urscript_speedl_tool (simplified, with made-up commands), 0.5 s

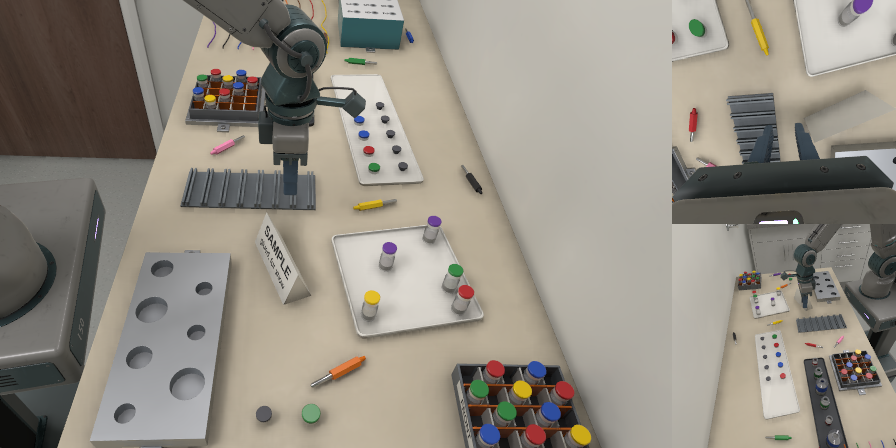R -35 500 572, 0 100 1, 5 1 -100, 30. Camera 587, 5 72 69, 100 -7 0

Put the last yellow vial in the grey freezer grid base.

speedl(in_tool([0.145, 0.251, -0.003, 0.00, 0.00, 0.00]), a=5)
rq_move(185)
